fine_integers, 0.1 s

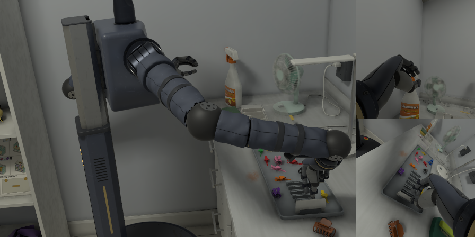R 421 -558 73, 0 0 -100, 25 97 0, 10, tips 15 34 125, 24 59 125, 6 59 125, -10 40 66, -21 39 59. L 354 242 231, 89 -43 -13, -32 -40 -86, 15, tips 15 -32 124, 21 -62 125, 4 -62 125, -13 -62 121, -28 -64 109. Base. Camera -164 -1438 753, 23 89 -39, 96 -28 -8
42068,-55819,7281,-3983,-31143,-43,955,1492,3442,12453,2389,5913,12540,589,5882,12542,-961,4039,6574,-2123,3926,5921,35391,24197,23134,-15504,14360,-17651,1464,1456,-3194,12383,2141,-6153,12525,365,-6165,12522,-1258,-6218,12120,-2761,-6357,10937,0,0,0

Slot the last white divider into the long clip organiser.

42080,-55816,6854,-3987,-31137,-27,981,1421,3419,12455,2388,5920,12540,587,5889,12540,-964,4055,6577,-2077,3921,5933,35405,24194,23124,-15501,14359,-17652,1471,1521,-3161,12406,2144,-6156,12524,367,-6178,12520,-1257,-6222,12117,-2753,-6363,10935,4,-3,-3
